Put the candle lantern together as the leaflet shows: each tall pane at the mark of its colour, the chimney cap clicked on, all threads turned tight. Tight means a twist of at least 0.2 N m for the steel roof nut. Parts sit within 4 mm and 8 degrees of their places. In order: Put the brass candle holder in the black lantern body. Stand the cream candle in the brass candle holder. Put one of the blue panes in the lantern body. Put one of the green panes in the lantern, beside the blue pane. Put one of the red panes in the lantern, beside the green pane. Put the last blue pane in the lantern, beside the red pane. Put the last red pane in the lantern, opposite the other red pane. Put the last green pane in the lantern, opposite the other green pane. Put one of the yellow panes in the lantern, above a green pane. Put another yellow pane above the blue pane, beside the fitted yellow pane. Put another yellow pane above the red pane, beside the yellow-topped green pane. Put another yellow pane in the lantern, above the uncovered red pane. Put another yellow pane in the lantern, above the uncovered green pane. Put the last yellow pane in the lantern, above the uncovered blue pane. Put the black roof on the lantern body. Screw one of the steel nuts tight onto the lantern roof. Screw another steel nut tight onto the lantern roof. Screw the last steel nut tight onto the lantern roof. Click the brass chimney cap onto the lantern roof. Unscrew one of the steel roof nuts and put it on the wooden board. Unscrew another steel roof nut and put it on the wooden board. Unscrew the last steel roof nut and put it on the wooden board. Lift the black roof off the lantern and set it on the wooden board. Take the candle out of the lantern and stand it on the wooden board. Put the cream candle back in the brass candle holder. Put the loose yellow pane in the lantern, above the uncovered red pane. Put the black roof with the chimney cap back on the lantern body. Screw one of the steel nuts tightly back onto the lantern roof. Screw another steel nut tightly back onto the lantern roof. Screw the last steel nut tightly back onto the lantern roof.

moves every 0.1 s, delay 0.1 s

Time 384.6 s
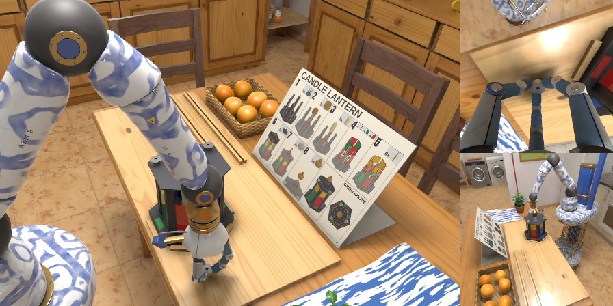C538 R492682381503600502531497595018t500484644i516510645m485508645e450550368

Rt501505498i477490486m519498491
Rt501505498
Rt501505498i475489484
R500501500t501506497i473488481
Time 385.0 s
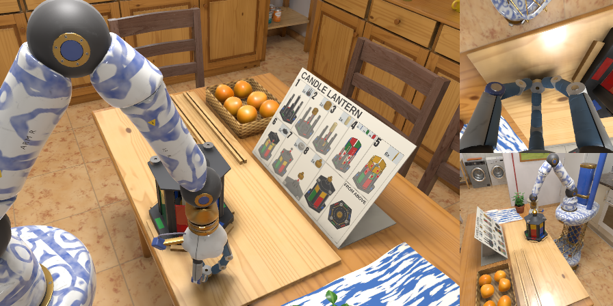C538 R492683381503600503531496595019t500484645i516509645m485509645e451550368

R500504500t501506498i473489483
R500505500t501506498i475490485m518498492
R500505500t501506497i475489484
R500505500t501506497i477491487
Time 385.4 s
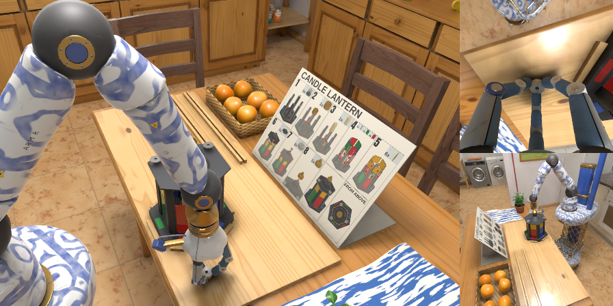C538 R492684381503600503531496595019t500483645i516509645m485509646e452551368

R500503500t501505497i479492487m517498492
R500499500t501507497i474489483m520496490
Rt501508497i472488482
Rt501508497
